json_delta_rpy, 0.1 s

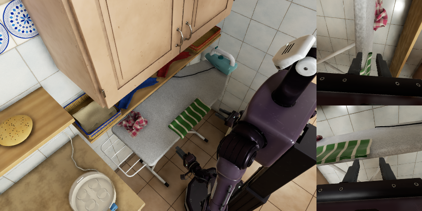R 323 -260 888, 99 4 -13, 3 -99 -10, 44. L 353 143 900, 97 -19 -14, 14 -1 99, 31. Base. Camera 51 623 2140, 40 -42 -81, -74 -67 -2

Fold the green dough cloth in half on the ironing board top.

{"right": {"position": {"x": 0.2, "y": 0.5, "z": -0.3}, "rotation": {"roll": 3.6, "pitch": 0.1, "yaw": -0.5}, "grip": 0.45}, "left": {"position": {"x": 0.4, "y": 1.1, "z": 0.0}, "rotation": {"roll": 0.2, "pitch": -0.4, "yaw": 0.0}, "grip": 0.32}}
